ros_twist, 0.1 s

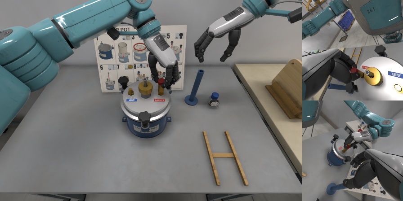R 559 -194 1034, 0 0 -100, 3 100 0, 52, tips 15 13 124, 21 81 125, 4 81 125. L 506 -33 983, 0 0 -100, 64 77 0, 15, tips 16 -32 124, 22 -61 125, 4 -61 125. Base. Head 0 50. Camera 177 0 1279, 64 0 -77, 0 -100 0

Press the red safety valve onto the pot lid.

right_twist: {linear: {x: 0.000, y: 0.000, z: 0.000}, angular: {x: 0.00, y: 0.00, z: 0.00}}
right_gripper: {position: 0.052}
right_thumb: {thumb_x: 0.000, thumb_y: 0.000, thumb_z: 0.000}
right_index: {index_x: 0.000, index_y: 0.000, index_z: 0.000}
right_middle: {middle_x: 0.000, middle_y: 0.000, middle_z: 0.000}
left_twist: {linear: {x: 0.000, y: -0.002, z: -0.013}, angular: {x: 0.00, y: 0.00, z: 0.00}}
left_gripper: {position: 0.000}
left_thumb: {thumb_x: 0.000, thumb_y: -0.010, thumb_z: -0.010}
left_index: {index_x: -0.003, index_y: 0.010, index_z: -0.009}
left_middle: {middle_x: -0.005, middle_y: 0.011, middle_z: -0.004}
cmd_vel: {linear: {x: 0.000, y: 0.000}, angular: {z: 0.00}}
head: {pan: 0.00, tilt: 0.00}
